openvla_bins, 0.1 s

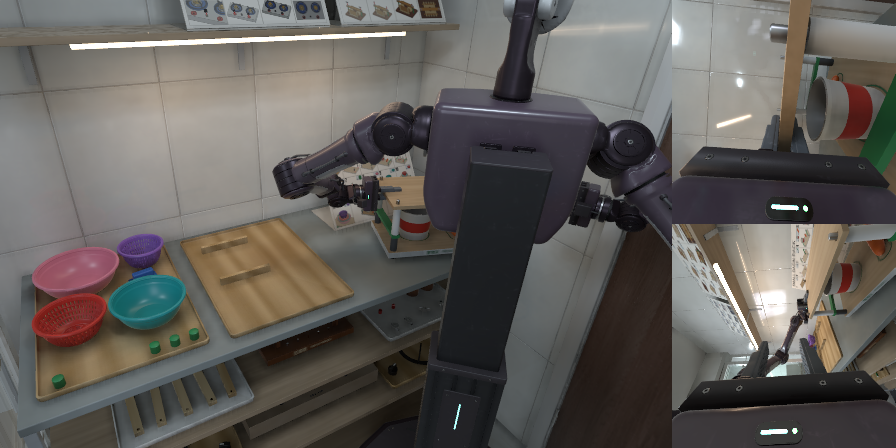R 579 -78 1239, -87 -27 42, -3 87 50, 44. L 208 -107 1523, 98 -6 17, -3 88 48, 12. Base. Camera 823, 2 -88 -48

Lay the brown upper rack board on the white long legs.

128 128 128 128 128 128 102 128 129 129 128 128 128 1 128 128 128
